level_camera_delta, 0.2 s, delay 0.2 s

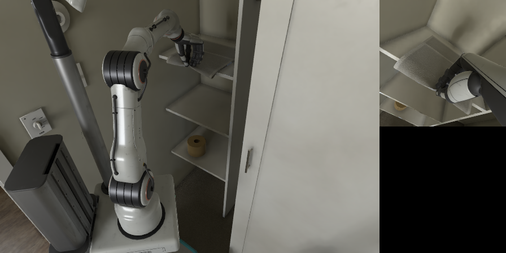R -33 541 1162, 3 99 13, 61 -12 78, 0, tips 21 58 177, 31 75 179, 6 74 178, -18 70 173, -39 72 155. Camera 1798, -3 64 77, 100 4 0

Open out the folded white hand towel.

R497502495499500500500t502521492i498485495m500495498r500500500l500500500
